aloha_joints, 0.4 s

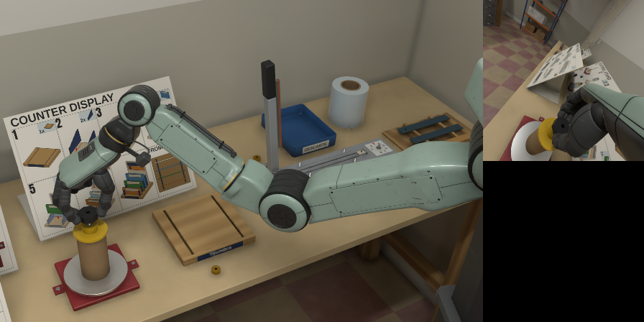R joints -67 54 68 20 -90 -29, 290 726 196, 0 0 -100, -21 98 0, 31, tips 20 31 148, 31 81 150, 7 81 150, -13 51 68. Torso joints 574. Camera -740 520 1101, 80 -8 -60, -7 -100 4
[-1.176, 0.939, 1.182, 0.347, -1.568, -0.508, 0.27, 0.020, 0.031, 0.148, 0.031, 0.081, 0.150, 0.007, 0.081, 0.150, -0.013, 0.051, 0.068, 0.574]

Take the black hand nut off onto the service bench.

[-1.176, 0.942, 1.180, 0.348, -1.570, -0.502, 0.15, 0.019, 0.049, 0.143, 0.030, 0.073, 0.148, 0.008, 0.070, 0.146, -0.014, 0.052, 0.067, 0.574]
